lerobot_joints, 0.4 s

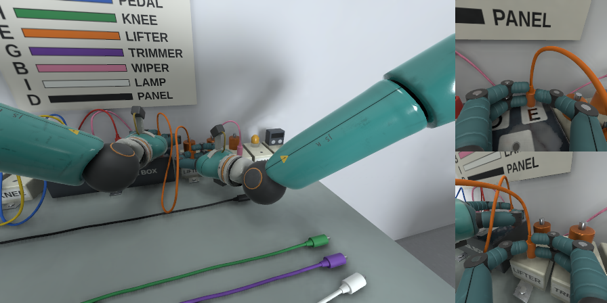R joints 82 30 -110 76 -46 -47 -123, 635 32 861, 81 57 -11, 57 -82 -3, 6, tips 0 -13 129, 12 8 130, -12 12 131. L joints 80 38 -101 83 -18 -62 -147, 685 111 891, 99 -7 -15, -8 -100 -4, 7, tips 0 13 129, 12 -10 130, -12 -12 131. Torso joints 476. Base. Head -7 25. Camera 199 -11 1062, 90 -11 -42, -12 -99 0
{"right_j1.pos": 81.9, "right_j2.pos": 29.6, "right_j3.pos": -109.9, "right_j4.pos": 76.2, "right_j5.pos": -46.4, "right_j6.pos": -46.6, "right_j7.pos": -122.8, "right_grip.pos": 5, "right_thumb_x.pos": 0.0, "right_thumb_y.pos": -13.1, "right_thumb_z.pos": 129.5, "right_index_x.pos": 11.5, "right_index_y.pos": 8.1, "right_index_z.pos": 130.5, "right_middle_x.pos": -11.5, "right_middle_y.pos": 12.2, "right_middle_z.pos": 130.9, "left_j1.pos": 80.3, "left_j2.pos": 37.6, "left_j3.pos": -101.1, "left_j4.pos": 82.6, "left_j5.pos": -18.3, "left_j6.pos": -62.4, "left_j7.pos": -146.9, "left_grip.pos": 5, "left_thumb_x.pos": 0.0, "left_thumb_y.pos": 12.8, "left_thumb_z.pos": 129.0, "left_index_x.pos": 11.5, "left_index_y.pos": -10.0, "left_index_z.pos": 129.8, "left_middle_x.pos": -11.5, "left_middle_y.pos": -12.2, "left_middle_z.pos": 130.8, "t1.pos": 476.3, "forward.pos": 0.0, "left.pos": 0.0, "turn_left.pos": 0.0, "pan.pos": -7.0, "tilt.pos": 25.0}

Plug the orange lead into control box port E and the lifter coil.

{"right_j1.pos": 81.5, "right_j2.pos": 29.7, "right_j3.pos": -110.0, "right_j4.pos": 76.4, "right_j5.pos": -46.6, "right_j6.pos": -46.8, "right_j7.pos": -122.7, "right_grip.pos": 20, "right_thumb_x.pos": 0.0, "right_thumb_y.pos": -22.1, "right_thumb_z.pos": 129.8, "right_index_x.pos": 11.5, "right_index_y.pos": 19.8, "right_index_z.pos": 130.7, "right_middle_x.pos": -11.5, "right_middle_y.pos": 19.7, "right_middle_z.pos": 130.2, "left_j1.pos": 80.1, "left_j2.pos": 38.4, "left_j3.pos": -101.3, "left_j4.pos": 84.7, "left_j5.pos": -18.4, "left_j6.pos": -63.7, "left_j7.pos": -147.1, "left_grip.pos": 19, "left_thumb_x.pos": 0.0, "left_thumb_y.pos": 21.2, "left_thumb_z.pos": 129.5, "left_index_x.pos": 11.5, "left_index_y.pos": -20.0, "left_index_z.pos": 130.8, "left_middle_x.pos": -11.5, "left_middle_y.pos": -19.8, "left_middle_z.pos": 130.9, "t1.pos": 476.7, "forward.pos": 0.0, "left.pos": 0.0, "turn_left.pos": 0.0, "pan.pos": -6.9, "tilt.pos": 25.0}
